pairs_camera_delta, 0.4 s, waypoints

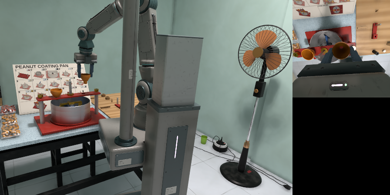R -336 -123 1156, -14 90 41, 83 -12 55, 54. Base. Camera 489, 7 -95 -29

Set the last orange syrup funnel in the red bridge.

position x=-4 y=+18 z=-28 rotation rx=-0.6 ry=-1.4 rz=-0.3 grip=-10 | base forward=+0 left=+0 turn_left=+0.0
